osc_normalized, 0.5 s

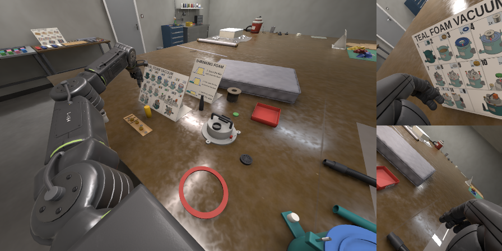R 546 -344 353, 25 5 -97, 94 20 26, 81, tips 13 -10 103, 18 89 104, 3 90 105, -11 90 102, -24 88 86. L 485 717 250, -1 1 -100, -65 -76 0, 56, tips 12 -5 104, 20 -74 105, 5 -74 105, -8 -34 55, -18 -33 50. Base. Head 39 43. Camera 117 54 569, 56 46 -68, 63 -77 0

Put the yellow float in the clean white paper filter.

[0.000, 0.000, 0.000, 0.000, 0.000, 0.000, -1.00, 0.000, 0.000, 0.000, 0.000, 0.000, 0.000, 0.000, 0.000, 0.000, 0.000, 0.000, 0.000, 0.000, 0.000, 0.000, 0.001, -0.007, -0.595, 0.003, -0.009, -0.001, -0.41, 0.000, 0.000, 0.000, 0.000, 0.000, 0.000, 0.000, 0.000, 0.000, 0.000, 0.000, 0.000, 0.000, 0.000, 0.000, 0.000, 0.000, 0.000, 0.000, 0.000]
